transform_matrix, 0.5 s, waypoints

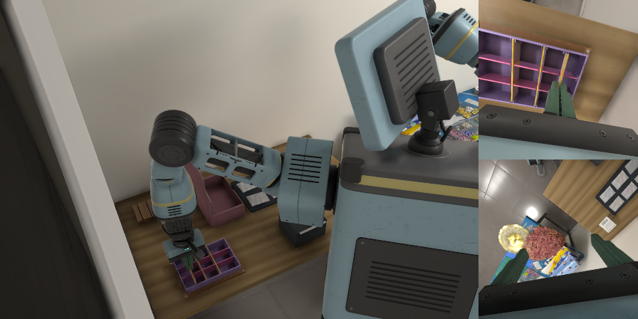R 485 10 457, 0 0 -100, 0 100 0, 110. L -22 576 52, -1 0 -100, -65 76 0, 1. Base. Camera -695 190 1075, 74 22 -63, 25 -97 -5
right matrix: -1.000 -0.002 -0.001 0.485 -0.002 1.000 0.000 0.010 0.001 0.000 -1.000 0.457; gripper: 0.110
left matrix: -0.762 -0.648 -0.007 -0.022 -0.648 0.762 -0.001 0.576 0.006 0.004 -1.000 0.052; gripper: 0.001
base: 0.000 0.000 0.000

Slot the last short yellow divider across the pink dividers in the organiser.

left matrix: -0.762 -0.647 -0.007 -0.022 -0.647 0.762 0.000 0.577 0.005 0.004 -1.000 0.039; gripper: 0.000
